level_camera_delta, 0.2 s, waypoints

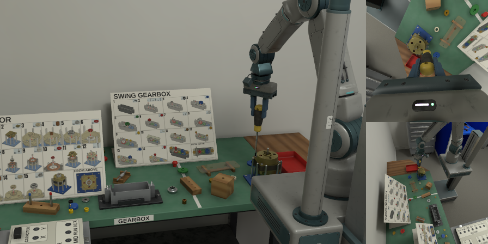R 287 580 1599, 3 100 5, -82 0 57, 31. Base. Camera 846, 1 36 93, 100 -2 0

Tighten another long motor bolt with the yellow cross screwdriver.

R499503501499554499491 B500500500
